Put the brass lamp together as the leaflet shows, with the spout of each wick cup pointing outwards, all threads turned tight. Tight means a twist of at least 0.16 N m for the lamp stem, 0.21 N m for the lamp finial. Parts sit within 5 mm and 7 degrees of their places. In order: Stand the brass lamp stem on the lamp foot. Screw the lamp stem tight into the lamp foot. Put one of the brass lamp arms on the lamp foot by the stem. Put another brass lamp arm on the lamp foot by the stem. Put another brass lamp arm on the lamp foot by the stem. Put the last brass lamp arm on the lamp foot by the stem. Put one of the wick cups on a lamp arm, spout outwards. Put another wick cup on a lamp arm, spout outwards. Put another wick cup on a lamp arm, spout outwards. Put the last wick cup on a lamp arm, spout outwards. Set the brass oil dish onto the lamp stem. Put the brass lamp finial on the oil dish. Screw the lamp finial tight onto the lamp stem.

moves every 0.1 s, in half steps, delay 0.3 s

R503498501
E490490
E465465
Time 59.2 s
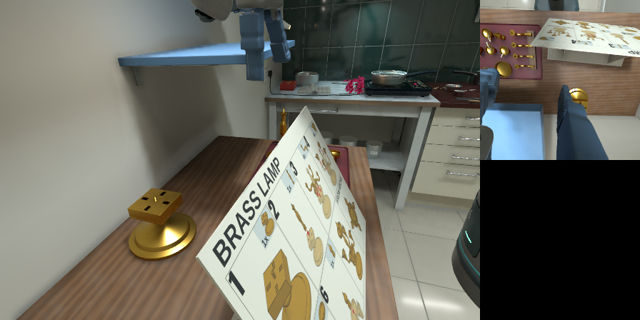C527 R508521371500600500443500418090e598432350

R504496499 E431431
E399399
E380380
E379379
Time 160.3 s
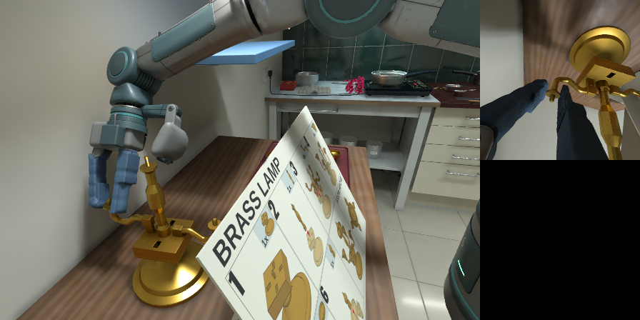C527 R443569338489580442598498478023e538490349

R504500499
R504504499
R504510499
R504512501
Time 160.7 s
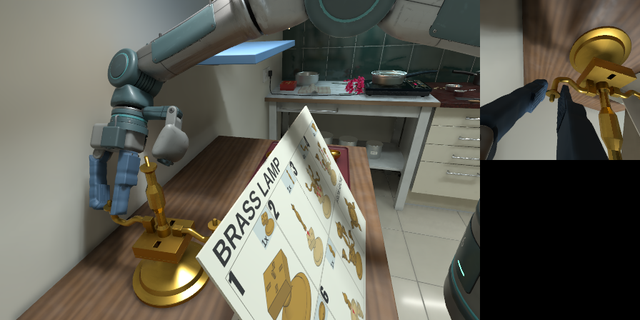C527 R443569338489580442598498478023e538490349

R504510501
R504506501
hold
hold
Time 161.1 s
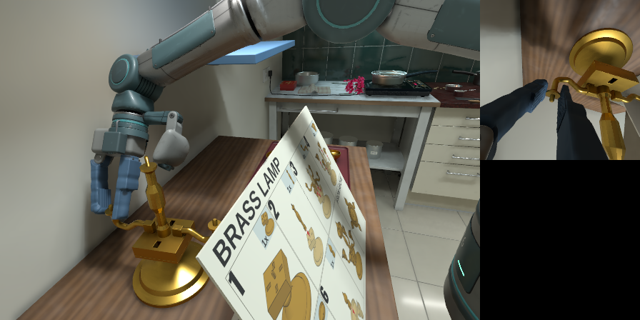C527 R443572338489580442598498478023e538492349

R506498499500500500515
hold
hold
hold
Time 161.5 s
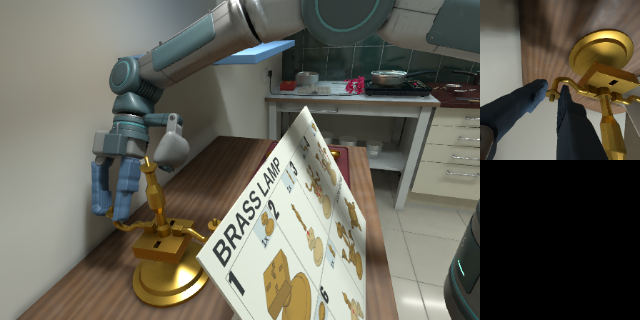C527 R443572338489580441598497478023e538492349

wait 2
R504496501
R507494503
R510486506
R511474514500500502482
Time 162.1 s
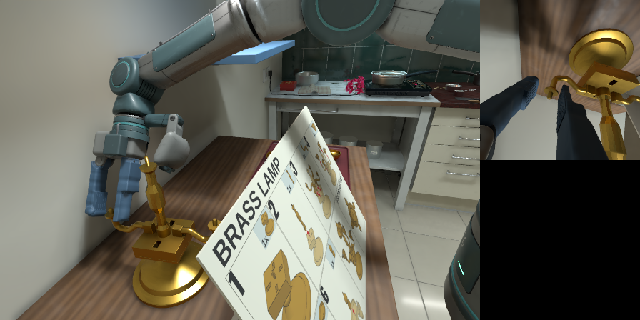C527 R443573338489580441598497478038e538492349

R515464519502498501500
R522458524506498501500
R536446523512496499500
R554436521520496500500
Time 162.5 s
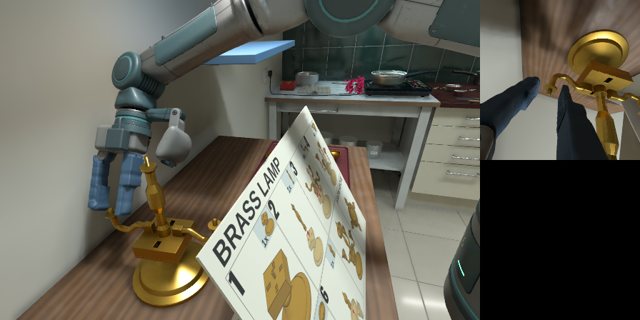C527 R445569341489581442598498478020e539488350

R571426518526494499500
R583422516528492499500
R588422513528490499500
R589424510527490502500
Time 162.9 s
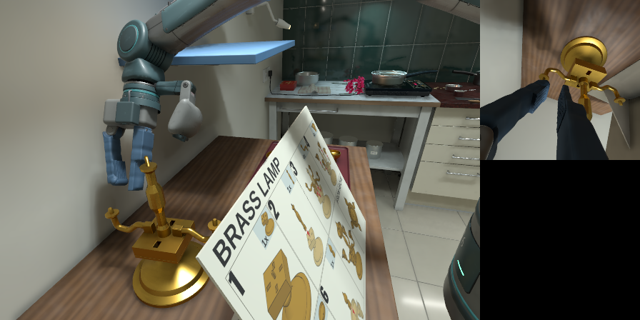C527 R454557345490587452598501481020e547470348

R592426507524490501500
R596428509520492502500
R598434512518492500500
R600440518516494501500
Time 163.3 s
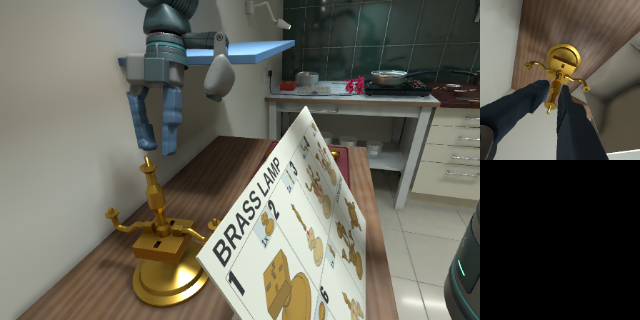C527 R475540347491595470599505489020e563447341

R602452525512496501500
R606464534508500502500
R608478540506502500500
R607486548504504500500
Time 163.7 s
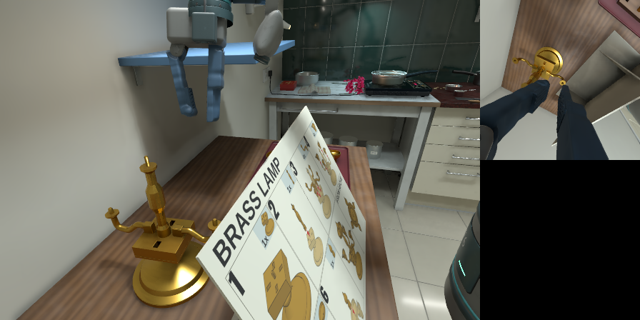C527 R492530350490597478599508492020e582432337

R601492556504506498500
R596496564504510498500
R588502573504512496500
R580506581502512496500
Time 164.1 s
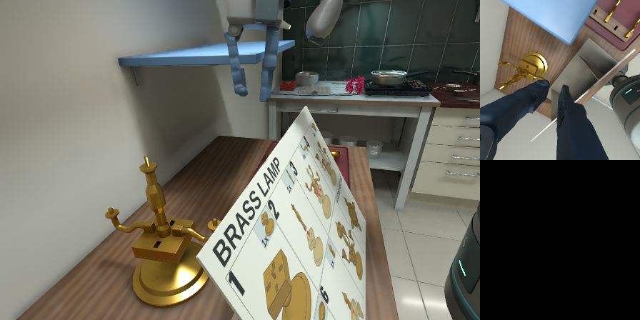C527 R516527362488598482599510489020e599425335

R567514591503512496500
R558524595503514495500
R546542592505512495500
R537558587505512495500
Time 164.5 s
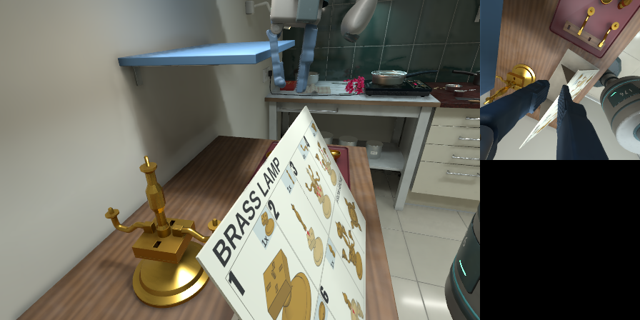C527 R529528376488598484598509482020e606423338

R524578573503510493500
R516592560503508493500
R509604549503506495500
R507606542503506497500
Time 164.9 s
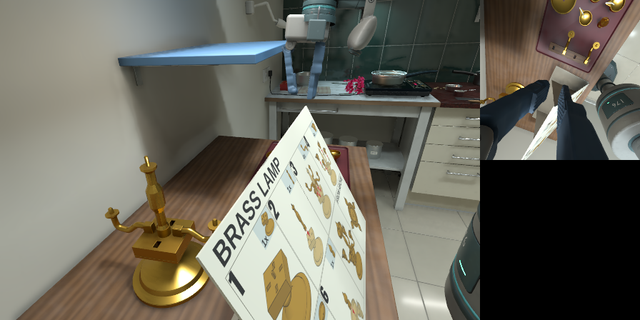C527 R537540393490599486596506474020e602426347

R506608536501506496500
R504606534501506496500
R501600531
R502588527501504497500
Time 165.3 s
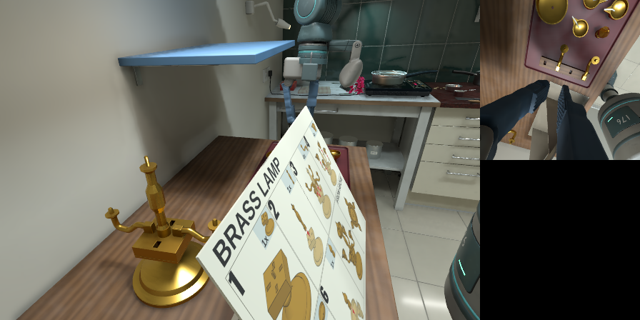C527 R538561402493599487595503470020e593435360

R504568518
R502548512501502497500
R500526506
R501512502
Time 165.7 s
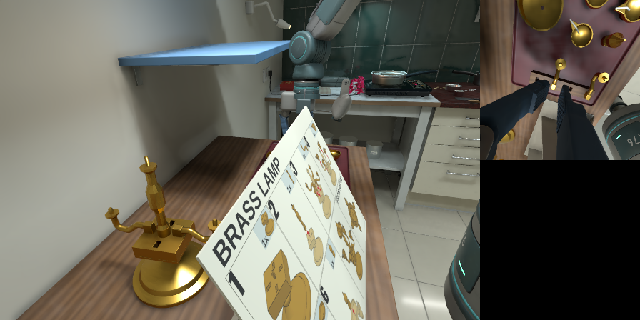C527 R539580408495599487595500468020e585445370

hold
R502500499
hold
hold
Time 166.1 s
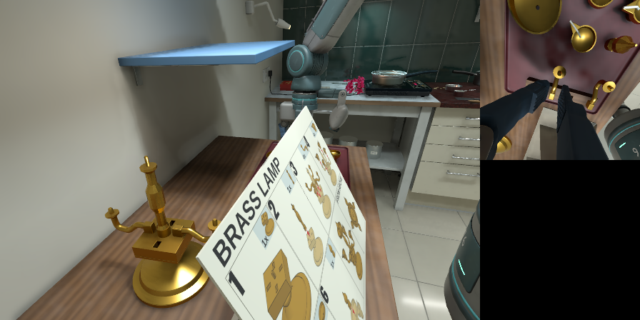C527 R539584409496599487594500467020e583447373

hold
hold
R499498496
R498498494
R498498494
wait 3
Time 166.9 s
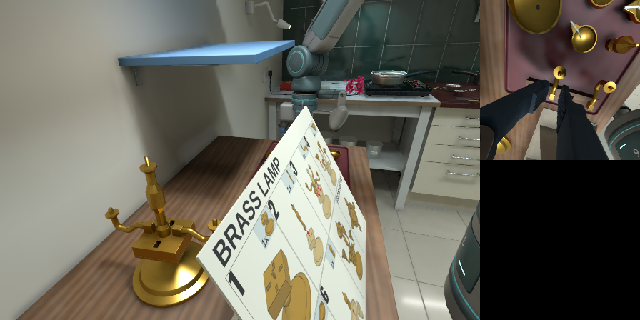C527 R538584409496599487594500467020e583447372

R499506498
R499516498
R499532496502500499500
R499540496
R498544494
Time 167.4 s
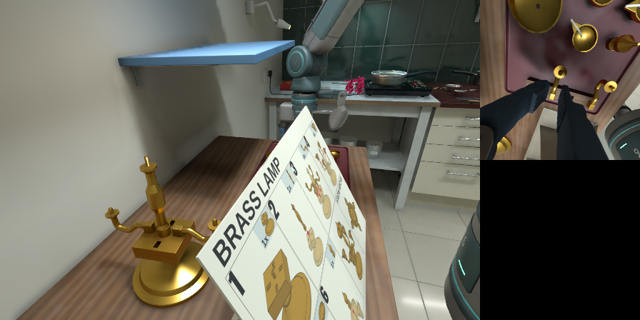C527 R538585409496599487594500467020e582448373

R498538494
R498530494
R498520494
R497512497
